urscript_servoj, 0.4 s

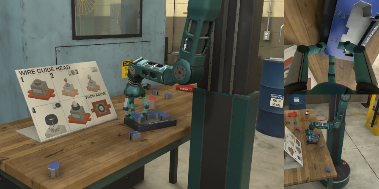R joints 99 5 90 -20 -61 -149, -12 -373 43, -1 3 -100, 58 81 2, 36, tips 0 -26 152, 24 14 152, -22 13 152. Torso joints 842. Base. Camera 1013 488 460, -76 -61 -23, -63 78 2
servoj([1.7195, 0.0806, 1.5695, -0.3544, -1.0609, -2.6024])
rq_move(192)
set_thumb([0.000, -0.026, 0.152])
set_index([0.024, 0.014, 0.152])
set_middle([-0.022, 0.013, 0.152])
set_torso([0.842])
set_base([0.000, 0.000, 0.0000])

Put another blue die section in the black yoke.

servoj([1.7220, 0.0811, 1.5831, -0.3498, -1.0767, -2.6116])
rq_move(161)
set_thumb([0.000, -0.039, 0.152])
set_index([0.031, 0.018, 0.152])
set_middle([-0.034, 0.020, 0.153])
set_base([0.000, 0.000, -0.0003])
